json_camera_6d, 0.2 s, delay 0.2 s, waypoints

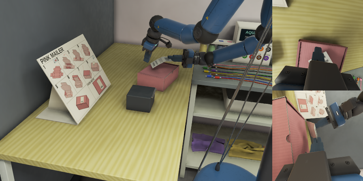R 184 -175 1495, -100 0 -8, 4 -90 -43, 0. L 57 -166 1473, -20 70 68, 46 -55 70, 0. Base. Camera 617, 3 -90 -43
{"right": {"position": [0.184, -0.175, 1.495], "rotation": [0.070, 0.433, -0.899, 0.037, -0.901, -0.431], "gripper": 0.000}, "left": {"position": [0.057, -0.166, 1.473], "rotation": [-0.867, -0.453, 0.211, 0.457, -0.548, 0.700], "gripper": 0.000}, "base": [0.000, 0.000, 0.000]}

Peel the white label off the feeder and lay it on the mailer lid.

{"right": {"position": [0.180, -0.176, 1.497], "rotation": [0.066, 0.433, -0.899, 0.035, -0.902, -0.431], "gripper": 0.000}, "left": {"position": [0.056, -0.166, 1.473], "rotation": [-0.867, -0.452, 0.211, 0.457, -0.548, 0.700], "gripper": 0.000}, "base": [0.000, 0.000, 0.000]}
